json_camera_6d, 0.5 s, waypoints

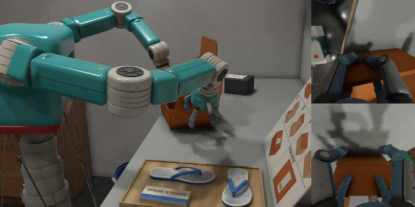R 143 39 1065, -5 63 78, -79 -50 35, 79, tips 0 -47 123, 46 0 124, 0 46 123, -47 0 123. L 70 -16 1409, 28 91 32, 58 -42 70, 9, tips 0 11 122, 12 0 122, 0 -12 123, -13 0 122. Base. Camera 447, -4 -95 -30
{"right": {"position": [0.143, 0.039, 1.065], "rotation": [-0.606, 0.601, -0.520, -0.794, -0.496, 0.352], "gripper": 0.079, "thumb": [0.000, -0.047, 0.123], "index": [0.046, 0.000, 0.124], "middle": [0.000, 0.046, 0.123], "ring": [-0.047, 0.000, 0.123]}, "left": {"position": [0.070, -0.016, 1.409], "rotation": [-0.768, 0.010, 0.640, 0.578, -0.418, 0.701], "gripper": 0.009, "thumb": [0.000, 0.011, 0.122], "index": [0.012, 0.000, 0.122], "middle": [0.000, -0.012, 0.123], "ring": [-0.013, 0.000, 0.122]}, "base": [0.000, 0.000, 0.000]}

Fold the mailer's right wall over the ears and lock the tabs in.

{"right": {"position": [0.132, -0.004, 1.136], "rotation": [-0.607, 0.615, -0.504, -0.793, -0.508, 0.335], "gripper": 0.080, "thumb": [0.000, -0.047, 0.123], "index": [0.046, 0.000, 0.124], "middle": [0.000, 0.047, 0.123], "ring": [-0.047, 0.000, 0.123]}, "left": {"position": [0.070, -0.013, 1.411], "rotation": [-0.770, 0.004, 0.638, 0.579, -0.417, 0.701], "gripper": 0.000, "thumb": [0.000, -0.012, 0.106], "index": [-0.020, 0.000, 0.096], "middle": [0.000, 0.022, 0.095], "ring": [0.022, 0.000, 0.092]}, "base": [0.000, 0.000, 0.000]}
